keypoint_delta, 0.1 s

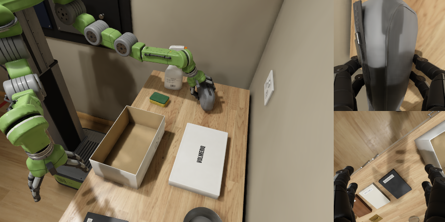R -304 624 314, 0 100 0, 78 0 63, 126, tips 18 -74 147, 18 74 147, -18 74 147, -18 -74 147. L 234 748 892, 56 83 5, -82 56 -7, 72, tips 18 48 149, 18 -40 148, -18 -40 148, -18 45 148. Camera 818, 2 71 70, 100 -3 0

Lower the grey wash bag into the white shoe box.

R500500500 L500484499512492499487510498t500492500i500515499m500517498r500477498
